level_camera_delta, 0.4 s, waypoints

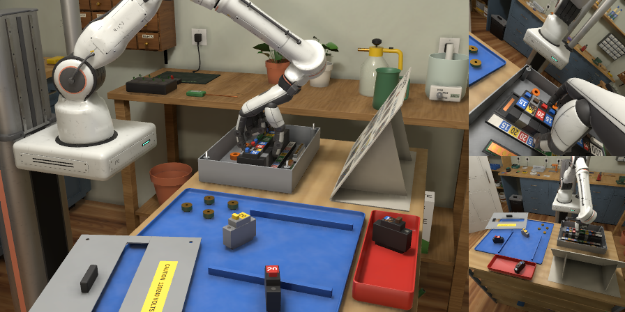R 64 537 1438, 2 100 1, -94 1 35, 46, tips 21 21 177, 21 112 178, 9 64 89, -14 61 79, -31 59 72. Base. Camera 599, -1 36 93, 100 2 0

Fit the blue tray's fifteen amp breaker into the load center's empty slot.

R501499500501500501504t500498500i500503500m500500500r500500500l501499501 B500500500
